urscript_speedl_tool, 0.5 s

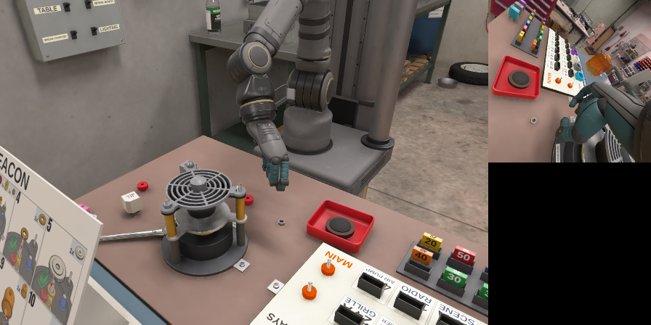R 47 368 528, 0 100 0, 27 0 -96, 13, tips 14 21 90, 14 58 91, 5 36 62. Base. Camera 470, -1 52 85, 100 2 0

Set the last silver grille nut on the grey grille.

speedl(in_tool([0.013, -0.004, 0.113, -0.01, -0.01, -0.08]), a=5)
rq_move(213)
set_thumb([0.000, 0.000, 0.000])
set_index([0.000, 0.000, 0.000])
set_middle([0.000, 0.000, 0.000])
set_base([0.000, 0.000, 0.000])
